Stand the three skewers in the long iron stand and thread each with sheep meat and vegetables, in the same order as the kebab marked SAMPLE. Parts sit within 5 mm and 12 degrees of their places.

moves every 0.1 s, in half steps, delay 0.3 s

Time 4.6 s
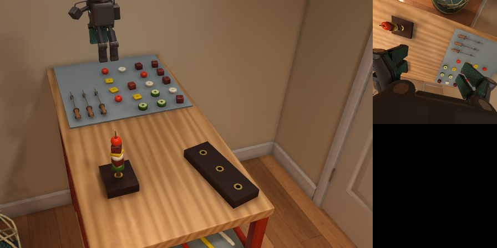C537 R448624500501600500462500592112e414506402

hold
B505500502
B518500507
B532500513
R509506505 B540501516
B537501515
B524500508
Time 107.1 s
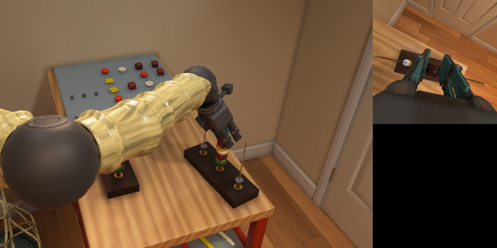C537 R538665462543586529555501417050e462585340

R496488498
R491466496
R482438497
R470416501
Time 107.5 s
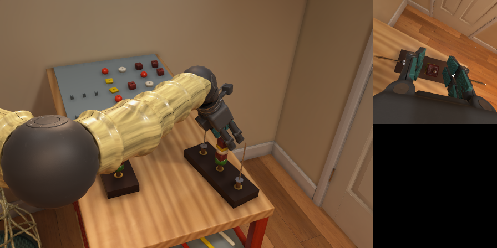C537 R538664462543586529555501417052e462585340

R454418518
R438440546e502472516
R426470569e516472535
R422492580e525470551
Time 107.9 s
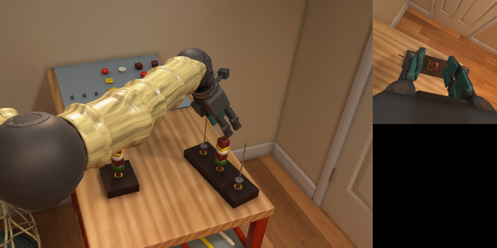C537 R530647464543585530555501417052e459581337

R423504583e530470560
R423510583e531472567
R425518582500500500500e533474574
R427522583e534478581
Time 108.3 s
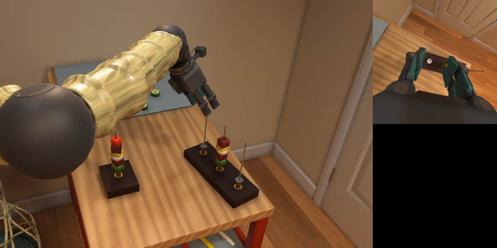C537 R513646481543585529555501417052e463574346

R427524583e534480585
R428528581e533484589
R430532582e532488595
R430532582e530494601
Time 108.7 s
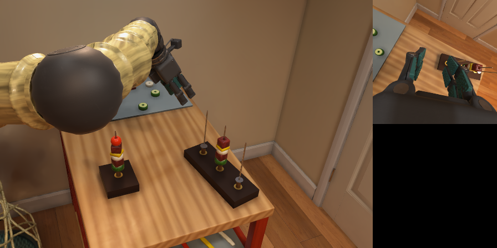C537 R500650496543585529555500416052e470569363

R431534580
R433536581
R433538580
R433540580
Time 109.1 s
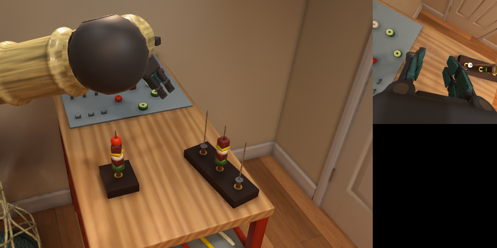C537 R485657513543585529555500416052e477567385

R433542579
R436542578
R436544578e505526614
R434548577e503534614
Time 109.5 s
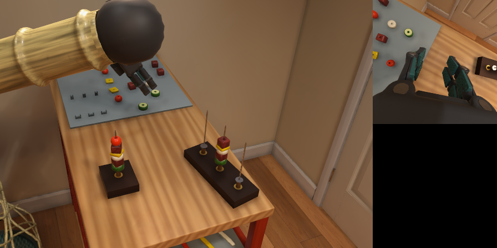C537 R470666531543585529555500416052e481568410

R437550574500500500500e498536610
R442550567e493534603
R455544553e493532579
R471532534500498500500e497528549
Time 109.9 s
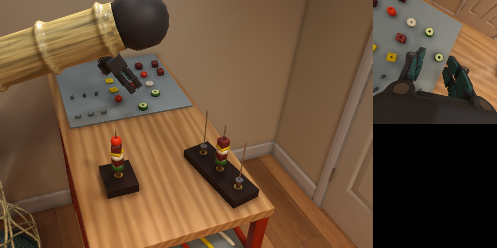C537 R456676547543586528555500416052e481574434

R487518516e499518523
R493508506e498506510
hold
hold
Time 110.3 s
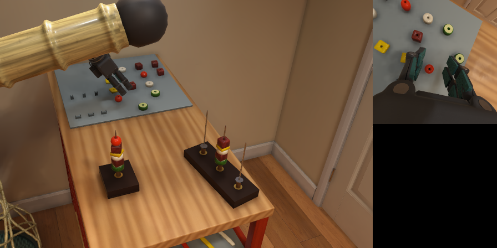C537 R450684555543586528555500416052e480580447

hold
R501500498
hold
R502500496
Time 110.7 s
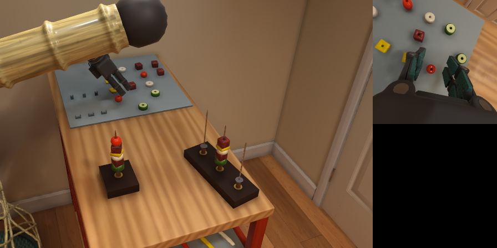C537 R449684556543586529555500417052e480580447

hold
hold
hold
R499514502
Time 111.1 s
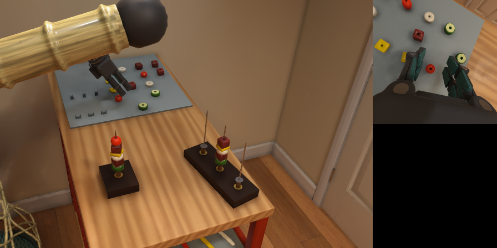C537 R450684555543586529555500417052e480580446

R498528504
R498536504
R499536502
R498526499
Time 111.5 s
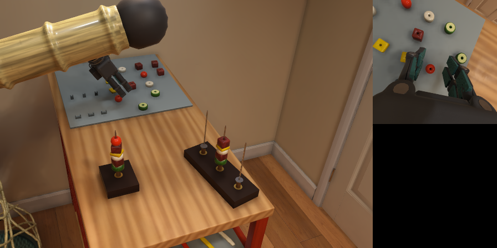C537 R449687555543586529555500417052e480582448

R498514499
R500506500
R499504502
hold
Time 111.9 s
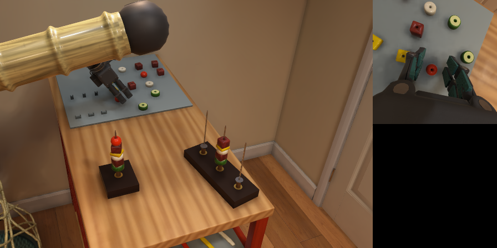C537 R449693555543586529555500417052e481585449

R500500500500500500472
hold
hold
hold
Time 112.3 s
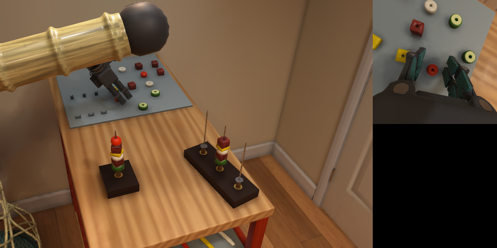C537 R449693556543586529555500417048e481586449

hold
hold
hold
hold
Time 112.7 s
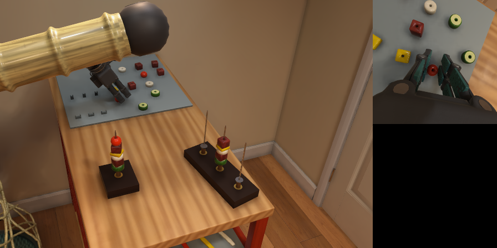C537 R449693556543586529555500417025e481586449

R497500501
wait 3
R501480498
R507458494
R523440475
